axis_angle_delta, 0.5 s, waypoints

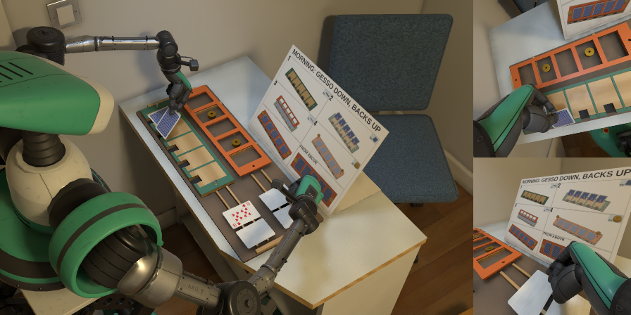R 615 -89 828, 8 64 -77, 96 16 23, 0, tips 21 44 80, 17 48 125, 6 44 74, -10 40 66, -23 39 59. L 503 326 877, -56 -19 -80, -80 -11 59, 0, tips 15 -42 123, 17 -53 125, 6 -45 63, -10 -43 56, -22 -41 51. Base. Camera -155 -789 2099, 42 52 -74, 78 -62 1

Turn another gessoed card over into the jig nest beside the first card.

right position: 0.0 0.0 0.0; thumb: 0.1 0.0 0.1; index: 0.0 0.1 0.0; middle: 0.0 0.0 0.0; ring: 0.0 0.0 0.0; little: 0.0 -0.1 0.0
left position: 0.1 0.4 -0.3; rotation: 0.22 -0.39 -0.90 0.8; gripper: 0.0; thumb: 0.1 -0.7 -0.3; index: 0.1 1.0 -0.4; middle: 0.0 0.0 0.0; ring: 0.0 0.0 0.0; little: 0.0 0.0 0.0
base: 0.0 0.0 0.0
